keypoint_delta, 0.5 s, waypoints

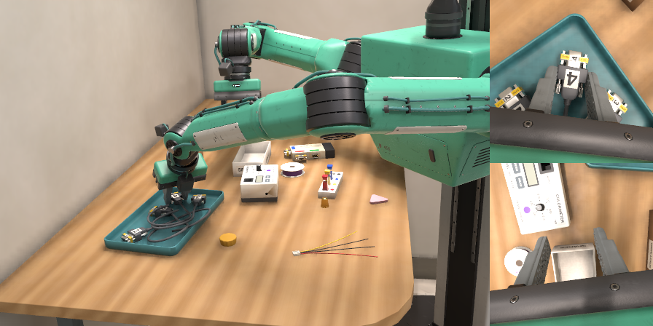R -42 414 1321, -3 97 -26, -100 0 9, 50. L -199 534 1211, -25 84 48, 90 2 44, 32. Base. Camera 557, -2 36 93, 100 7 0

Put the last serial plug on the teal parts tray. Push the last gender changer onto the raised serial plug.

R500500500 L499488500511501504491501494 B500500500
